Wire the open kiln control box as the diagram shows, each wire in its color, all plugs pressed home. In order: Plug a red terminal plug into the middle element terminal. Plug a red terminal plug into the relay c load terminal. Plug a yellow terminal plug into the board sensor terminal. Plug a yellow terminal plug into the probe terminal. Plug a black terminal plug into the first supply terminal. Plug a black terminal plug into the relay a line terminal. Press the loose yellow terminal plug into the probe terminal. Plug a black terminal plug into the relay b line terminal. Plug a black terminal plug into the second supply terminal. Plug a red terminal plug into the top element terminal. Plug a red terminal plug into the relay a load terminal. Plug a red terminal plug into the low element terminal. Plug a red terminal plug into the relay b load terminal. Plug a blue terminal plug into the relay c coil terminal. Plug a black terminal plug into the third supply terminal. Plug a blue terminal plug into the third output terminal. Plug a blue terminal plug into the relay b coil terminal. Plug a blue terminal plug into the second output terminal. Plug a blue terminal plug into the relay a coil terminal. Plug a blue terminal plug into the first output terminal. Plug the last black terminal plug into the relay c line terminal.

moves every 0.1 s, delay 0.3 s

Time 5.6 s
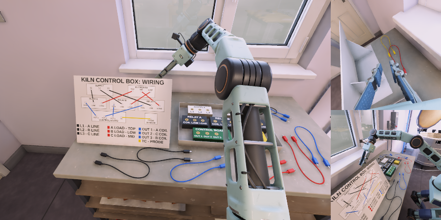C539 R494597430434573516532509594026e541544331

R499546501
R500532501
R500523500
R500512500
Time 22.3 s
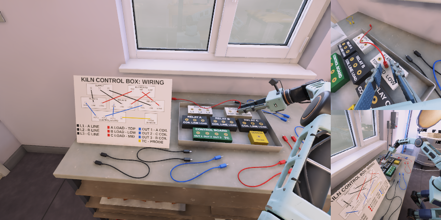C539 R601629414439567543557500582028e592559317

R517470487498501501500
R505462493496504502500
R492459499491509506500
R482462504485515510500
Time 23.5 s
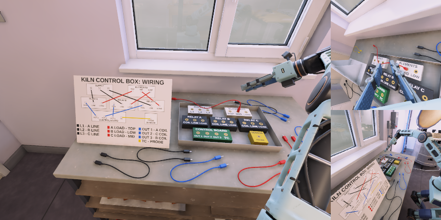C539 R592596414439567542579551534028e582543315

R467499516480521514500
R467502517480521513500
R467502517480522513500
R466503517480522513500
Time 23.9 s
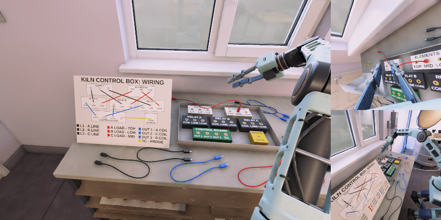C539 R579594420439567541573568497028e576541318

R467506517480521513500
R466508518480522513500
R467511518480522513500
R468512517480521513500
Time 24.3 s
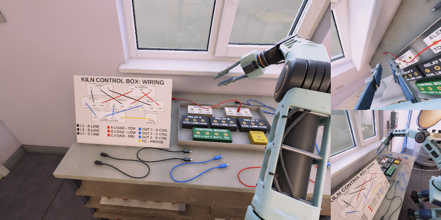C539 R565595428438567541551573455028e568541321

R468514518480521513500e481510512
R467516517481522513500
R469519517481522513500
R470524517480522513500
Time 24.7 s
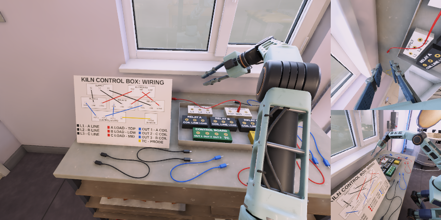C539 R551599435438568540517561423028e561544327

R471529517480521513500
R472533516480521512500
R477537514482520511500
R484538510486516509500
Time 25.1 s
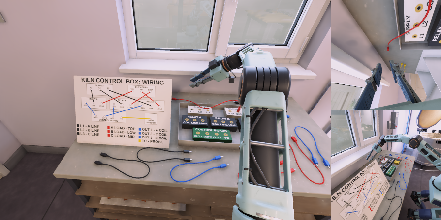C539 R535609443437567539476531408028e553552334

R491533506491511506500
R496526504496505503500
R498516502
R501508501
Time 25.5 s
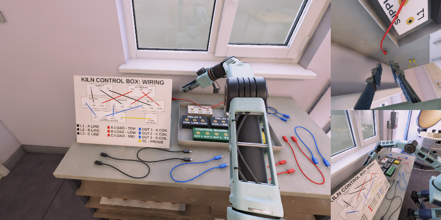C539 R527623448437567539451504413028e550559338

hold
hold
hold
R493501503500500499500
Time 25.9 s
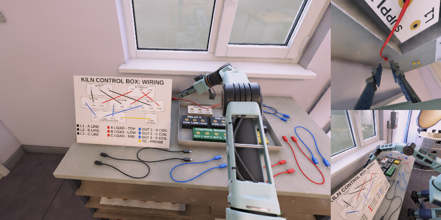C539 R526631450437567539447500415028e549563339

R486503507500501499500
R482507509500502498500
R484510509500502497500
R487512507
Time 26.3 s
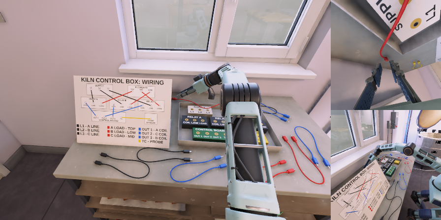C539 R523632451438568539447500415028e548564340

R491514506500501498500
R495514504
R497510502500501500500
R499509501
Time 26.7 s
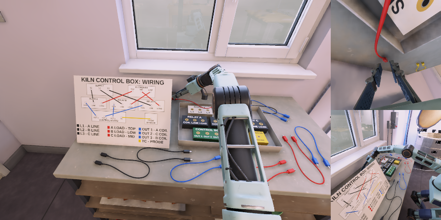C539 R517637454441570540445502416028e544568342

R499507501
hold
R499503500
hold
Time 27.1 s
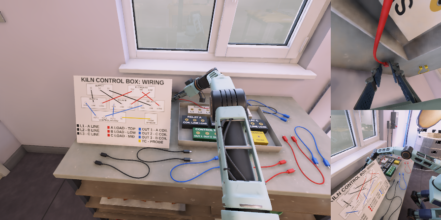C539 R516640455441570541444502417028e543570342

hold
R499501500500500500472
R499500500
hold
hold
